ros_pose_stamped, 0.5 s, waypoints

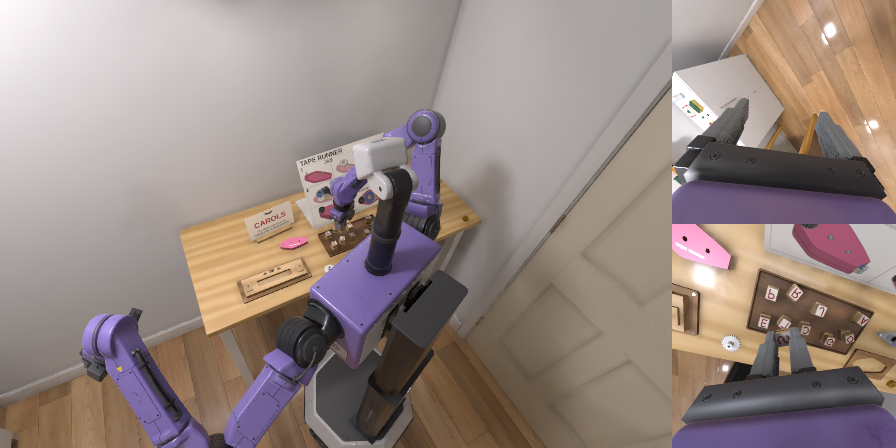R 365 -230 123, 7 -8 -99, 15 -98 9, 19. L 359 588 285, 26 31 -91, -88 -32 -36, 94. Base. Camera -181 445 1142, 42 -50 -76, -73 -68 4
right_pose: {position: {x: 0.3648, y: -0.2303, z: 0.1231}, orientation: {x: 0.996, y: 0.076, z: 0.031, w: 0.043}}
right_gripper: {position: 0.0194}
left_pose: {position: {x: 0.3588, y: 0.5883, z: 0.2854}, orientation: {x: -0.812, y: 0.545, z: -0.023, w: 0.207}}
left_gripper: {position: 0.0940}
base: {forward: 0.0000, left: 0.0000, turn_left: 0.000}

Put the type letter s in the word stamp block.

right_pose: {position: {x: 0.3962, y: -0.0136, z: 0.1228}, orientation: {x: 0.920, y: 0.369, z: 0.120, w: -0.048}}
right_gripper: {position: 0.0000}
left_pose: {position: {x: 0.3587, y: 0.5885, z: 0.2853}, orientation: {x: -0.812, y: 0.545, z: -0.023, w: 0.206}}
base: {forward: 0.0001, left: 0.0000, turn_left: -0.001}
